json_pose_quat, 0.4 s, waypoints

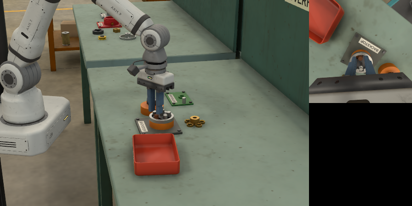R 556 -129 71, 0 0 -100, -84 54 0, 21. Camera 815 -1568 680, -17 91 -37, 98 18 0
{"arm": {"position": [0.556, -0.129, 0.071], "rotation": [0.001, 0.478, -0.878, 0.002], "gripper": 0.021}}

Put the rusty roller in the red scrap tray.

{"arm": {"position": [0.557, -0.128, 0.055], "rotation": [-0.001, 0.478, -0.878, 0.003]}}
